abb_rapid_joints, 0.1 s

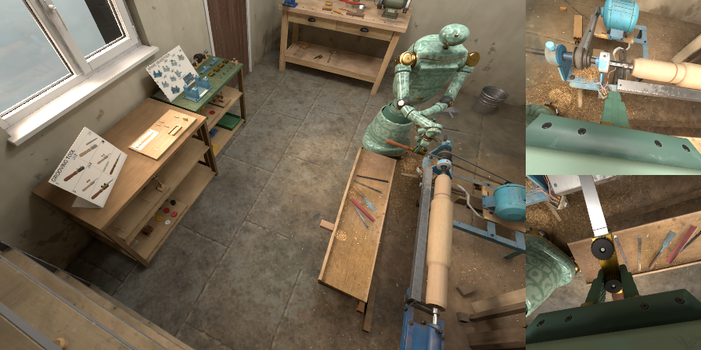R joints 62 5 -39 53 69 -121 5, 606 -157 701, -5 -8 -100, 88 -47 0, 24. L joints 43 -13 -69 66 44 -147 -4, 459 10 670, 37 59 -72, 84 -54 -1, 0. Torso joints 230. Base. Camera 1824 -1341 2059, -60 2 -80, 4 100 0
T_ROB_R: MoveAbsJ [61.9,5.5,-38.6,53.3,69.5,-120.5,5.1], vmax, fine, tool0;
T_ROB_R: g_MoveTo 23.9;
T_ROB_L: MoveAbsJ [42.7,-12.7,-68.9,65.5,44.2,-147.0,-4.1], vmax, fine, tool0;
T_ROB_L: g_MoveTo 0.0;
Set_torso [229.6];
Set_base [0.0,0.0,0.0];

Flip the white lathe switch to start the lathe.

T_ROB_R: MoveAbsJ [61.2,5.7,-36.3,57.7,70.4,-125.7,8.4], vmax, fine, tool0;
T_ROB_R: g_MoveTo 0.2;
T_ROB_L: MoveAbsJ [41.9,-12.5,-67.7,68.4,44.0,-150.6,-2.4], vmax, fine, tool0;
Set_torso [206.6];
Set_base [0.1,-0.1,0.0];
